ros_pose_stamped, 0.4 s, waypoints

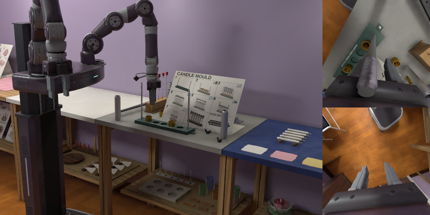R 301 -388 314, -1 0 -100, 42 91 0, 47. L 318 369 117, 2 3 -100, -33 94 2, 47. Base. Camera 1227 -1514 649, -40 88 -26, 91 42 1
right_pose: {position: {x: 0.3008, y: -0.3883, z: 0.3144}, orientation: {x: -0.215, y: -0.977, z: -0.002, w: 0.003}}
right_gripper: {position: 0.0467}
left_pose: {position: {x: 0.3182, y: 0.3686, z: 0.1170}, orientation: {x: -0.169, y: 0.985, z: 0.014, w: 0.013}}
left_gripper: {position: 0.0475}
base: {forward: 0.0000, left: 0.0000, turn_left: 0.000}

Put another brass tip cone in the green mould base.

right_pose: {position: {x: 0.2999, y: -0.3874, z: 0.3150}, orientation: {x: -0.215, y: -0.977, z: -0.001, w: 0.003}}
left_pose: {position: {x: 0.3277, y: 0.4836, z: 0.0663}, orientation: {x: -0.172, y: 0.977, z: 0.017, w: 0.127}}
